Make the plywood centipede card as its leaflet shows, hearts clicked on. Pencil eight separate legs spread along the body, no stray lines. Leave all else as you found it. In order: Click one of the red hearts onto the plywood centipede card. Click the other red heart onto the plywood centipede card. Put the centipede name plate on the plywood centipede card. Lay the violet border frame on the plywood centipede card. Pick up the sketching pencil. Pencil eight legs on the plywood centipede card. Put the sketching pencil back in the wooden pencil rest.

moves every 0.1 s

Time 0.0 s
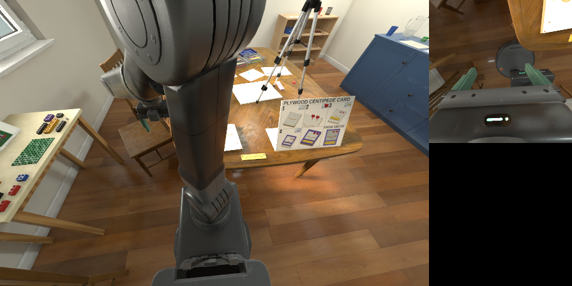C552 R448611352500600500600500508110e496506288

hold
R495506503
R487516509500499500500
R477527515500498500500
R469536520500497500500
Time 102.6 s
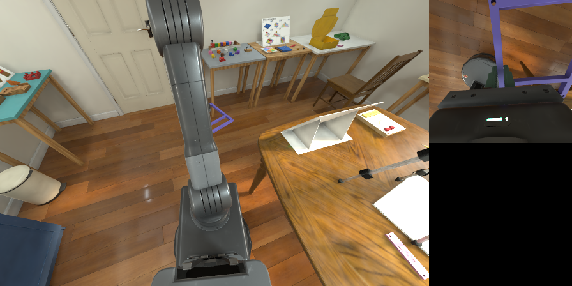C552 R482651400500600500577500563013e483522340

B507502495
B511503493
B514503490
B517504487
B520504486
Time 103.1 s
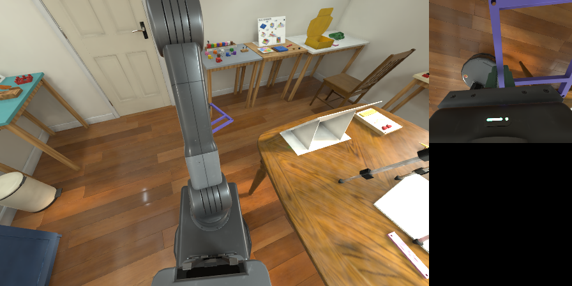C552 R482651401500600500577500563013e482522341

B523505484
B527506481
B530507478
B533507477
B536508475
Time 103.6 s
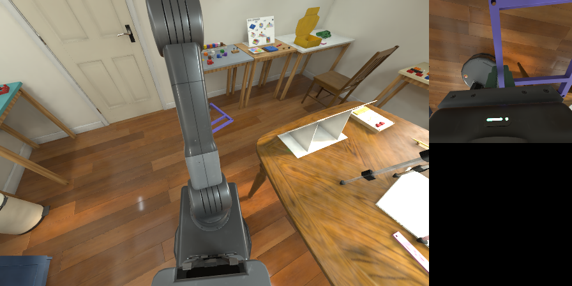C552 R482651401500600500577500563013e483522341

B539509472
B541509470
B544509469
B547510467
B550510465
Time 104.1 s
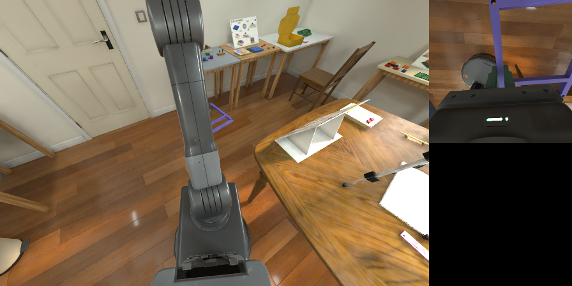C552 R482651401500600500577500563013e482522341

B552511463
B554511461
B556512459
B559512458
B561512457
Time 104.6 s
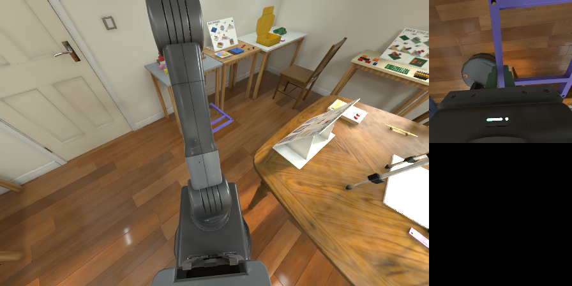C552 R482651401500600500577500563013e483522341

B563512456
B564513454
B566513453
B567513452
B569514452
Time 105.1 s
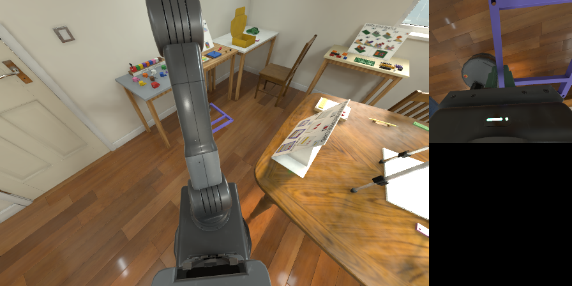C552 R483651401500600500577500563013e483522341

B570514451
B571514449
B572514448
B573514448
B573514448
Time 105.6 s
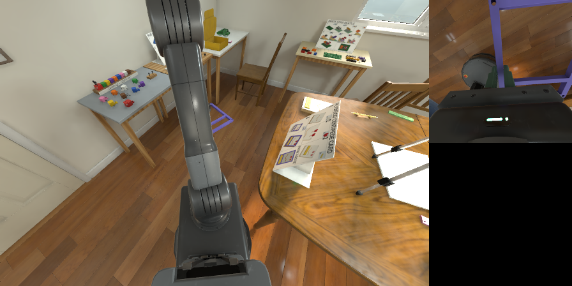C552 R483651401500600500577500563013e483522341

B574514448
B574514448
B574515448
B574515447
B574514447
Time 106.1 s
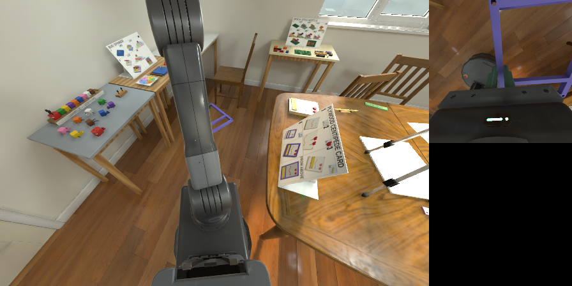C552 R483651401500600500577500563013e483522341

B574514448
R501499499501500500500 B574514448
B573514448
B572514449
B571514450
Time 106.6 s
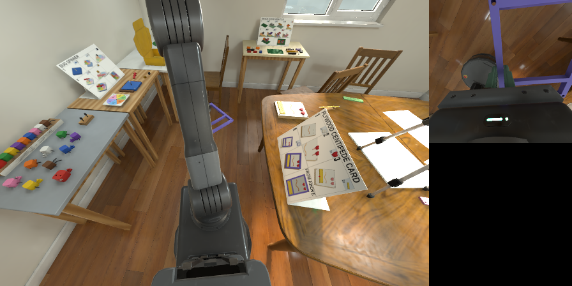C552 R482651401500600500577500563013e483522340

B570514450
B568513451
B567513452
B566513453
B565513454
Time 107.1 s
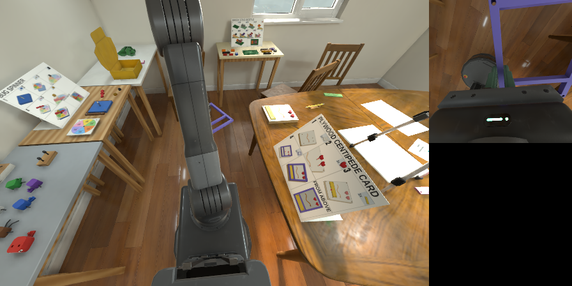C552 R482651401500600500577500563013e483522340

B563513456
B560512457
B558512458
B556512460
B555511462
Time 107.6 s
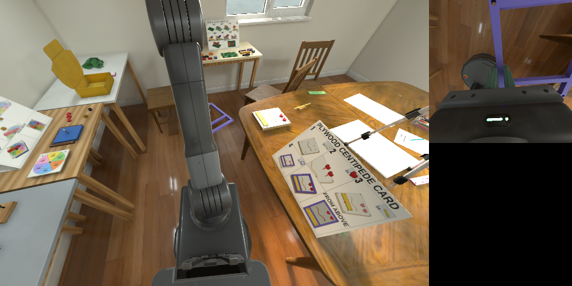C552 R482651400500600500577500563013e483522340

B552511463
B549510465
B547510467
B544509468
B541509470
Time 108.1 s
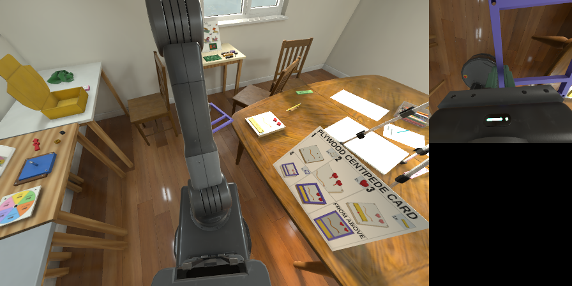C552 R482651400500600500577500563013e483522340

B539509473
B536508475
B533507476
B529506479
B526506481
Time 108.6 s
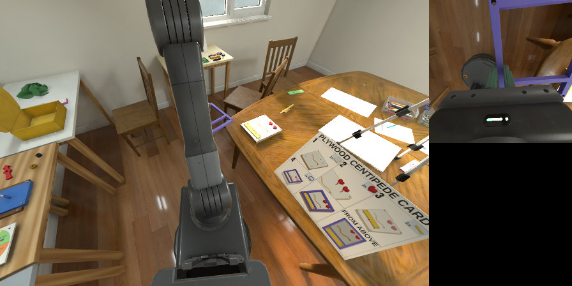C552 R482651400500600500577500563013e483521340

B523506483
B521505486
B517504488
B514503490
B510502493
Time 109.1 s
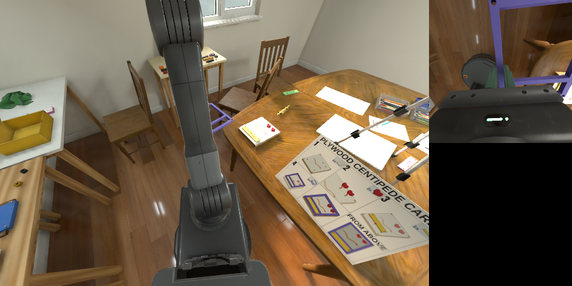C552 R482651400500600500577500563013e483522340

B507501495
B503501497
B501502498
B502504495
B503508490
